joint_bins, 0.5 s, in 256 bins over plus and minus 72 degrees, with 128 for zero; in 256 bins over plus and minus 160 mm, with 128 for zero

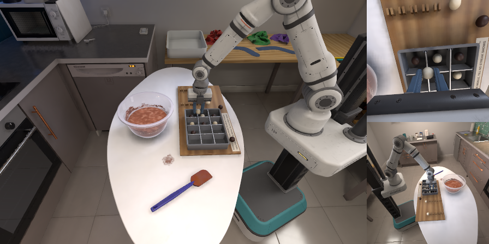R joints 40 32 114 0 35 74, 432 -308 86, 0 0 -100, -92 40 0, 26. Torso joints 532. Base. Camera 818 307 688, -32 -65 -69, -90 44 1

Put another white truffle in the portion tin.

109 122 141 127 121 148 61 128 128 128 128
